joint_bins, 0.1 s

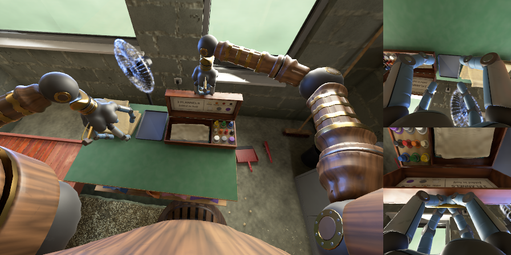R joints 24 80 -89 91 73 -89 22, 737 -21 1096, 12 0 -99, 71 70 8, 1, tips 0 -12 174, 9 -1 173, 2 9 173, -8 -1 173. L joints 93 84 -93 146 81 -81 8, 430 342 1150, 17 -14 -98, -68 70 -21, 90, tips 0 55 179, 55 0 179, 0 -54 179, -55 0 179. Torso joints 477. Camera 105 5 1707, 53 4 -85, 7 -100 0

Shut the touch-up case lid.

128 128 128 129 128 128 128 0 128 128 127 127 128 127 127 127 127 128 128 128 128 128 128 128 128 128 128 117 128 128 128 128 128 128 128 128 128 128 128 128 128
